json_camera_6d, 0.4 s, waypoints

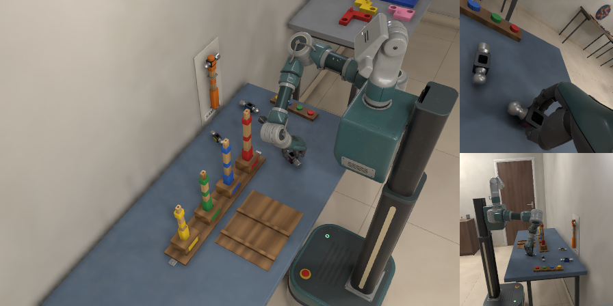R 243 11 1699, 3 66 75, 87 -38 30, 25, tips 15 28 124, 23 68 125, 6 68 125, -10 40 62, -21 40 56. Base. Camera 1304, -4 -67 -74
{"arm": {"position": [0.243, 0.011, 1.699], "rotation": [-0.487, -0.642, 0.593, 0.873, -0.383, 0.301], "gripper": 0.025, "thumb": [0.015, 0.028, 0.124], "index": [0.023, 0.068, 0.125], "middle": [0.006, 0.068, 0.125], "ring": [-0.010, 0.040, 0.062], "little": [-0.021, 0.040, 0.056]}, "base": [0.000, 0.000, 0.000]}

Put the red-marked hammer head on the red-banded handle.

{"arm": {"position": [0.243, 0.008, 1.696], "rotation": [-0.495, -0.638, 0.590, 0.868, -0.390, 0.306], "gripper": 0.010, "thumb": [0.017, 0.052, 0.116], "index": [0.022, 0.055, 0.121], "middle": [0.005, 0.056, 0.120], "ring": [-0.010, 0.040, 0.059], "little": [-0.021, 0.040, 0.053]}, "base": [0.000, 0.000, 0.000]}
